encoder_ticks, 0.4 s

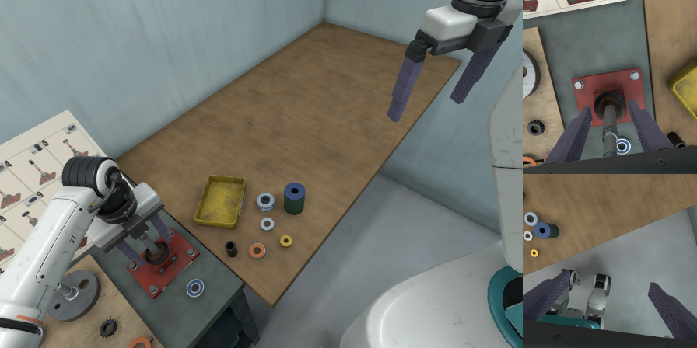R joints 151 27 -122 87 -39 97 -133, 410 -161 317, 0 0 -100, 0 -100 0, 128. L joints 121 72 -118 98 -81 91 -126, 432 428 79, 0 0 -100, 50 -87 0, 60. Torso joints 308. Base. Camera 95 249 658, 61 -16 -78, -31 -95 -6
3765,2358,654,3036,1604,3149,532,128,3424,2869,707,3168,1128,3080,612,60,308,0,0,2048

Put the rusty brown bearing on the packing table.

3765,2358,654,3034,1604,3150,531,128,3427,2871,698,3173,1126,3071,614,20,307,0,0,2048
